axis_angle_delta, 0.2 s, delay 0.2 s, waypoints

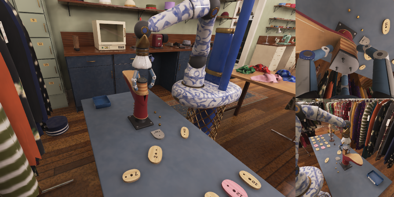R 510 85 987, 0 0 -100, 0 100 0, 68, tips 0 -42 146, 36 21 146, -37 21 147. Base. Camera 803 688 1257, -43 -78 -46, -88 47 4

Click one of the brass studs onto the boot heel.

position: 0.0 0.0 2.9; rotation: 0.24 -0.66 0.71 0.1; gripper: 6.9; thumb: 0.0 0.0 0.0; index: 0.1 0.1 0.0; middle: -0.1 0.1 0.0
base: 0.0 0.0 0.0
